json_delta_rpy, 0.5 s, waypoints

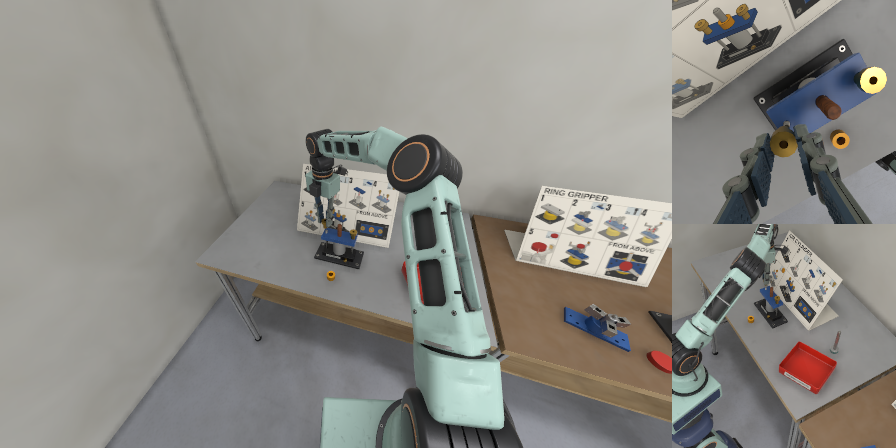R 622 200 188, 0 0 -100, -54 -84 0, 25. Base. Camera 3 137 716, 75 3 -67, 4 -100 0

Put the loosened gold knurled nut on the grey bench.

{"arm": {"position": {"x": 19.0, "y": 66.2, "z": -12.3}, "rotation": {"roll": -0.3, "pitch": -0.3, "yaw": -33.7}, "grip": 0.15}, "base": {"forward": -0.1, "left": 0.1, "turn_left": 0.0}}
